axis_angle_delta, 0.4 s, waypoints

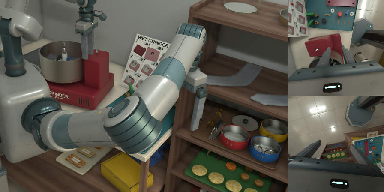R 400 -451 386, 0 0 -100, 0 100 0, 128. L 455 228 293, 1 -1 -100, -83 -56 0, 46. Base. Camera -260 -1080 1012, 54 66 -53, 80 -60 7

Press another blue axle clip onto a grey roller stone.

right position: 0.0 0.0 0.0; rotation: 1.00 0.06 -0.01 0.1
left position: 1.2 -14.7 -6.7; rotation: -0.02 -0.04 -1.00 4.7
base: 0.0 0.0 0.0
